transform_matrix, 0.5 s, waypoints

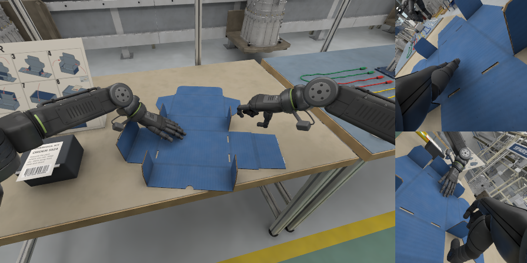R 559 -159 89, 21 22 -95, 35 89 29, 29, tips 13 11 91, 13 68 91, 5 37 63, -9 34 55, -18 33 50. L 570 137 -8, 2 4 -100, -8 100 4, 26, tips 46 -87 63, 22 -120 82, 4 -131 83, -15 -121 82, -34 -104 71. Base. Head 0 45. Camera 130 -1 470, 71 0 -70, 0 -100 0
right matrix: -0.913 0.348 0.213 0.559 0.392 0.893 0.222 -0.159 -0.113 0.286 -0.952 0.089; gripper: 0.029; thumb: 0.013 0.011 0.091; index: 0.013 0.068 0.091; middle: 0.005 0.037 0.063; ring: -0.009 0.034 0.055; little: -0.018 0.033 0.050
left matrix: -0.997 -0.078 0.016 0.570 -0.078 0.996 0.038 0.137 -0.019 0.037 -0.999 -0.008; gripper: 0.026; thumb: 0.046 -0.087 0.063; index: 0.022 -0.120 0.082; middle: 0.004 -0.131 0.083; ring: -0.015 -0.121 0.082; little: -0.034 -0.104 0.071
base: 0.000 0.000 0.000
head: 0.002 0.781

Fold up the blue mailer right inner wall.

right matrix: -0.917 0.395 0.053 0.527 0.399 0.908 0.128 -0.256 0.002 0.139 -0.990 0.024; index: 0.013 0.068 0.092; little: -0.017 0.033 0.050
left matrix: -0.997 -0.078 -0.012 0.568 -0.079 0.988 0.135 0.141 0.002 0.136 -0.991 -0.025; gripper: 0.011; thumb: 0.047 -0.088 0.063; index: 0.023 -0.115 0.087; middle: 0.001 -0.101 0.105; ring: -0.014 -0.119 0.085
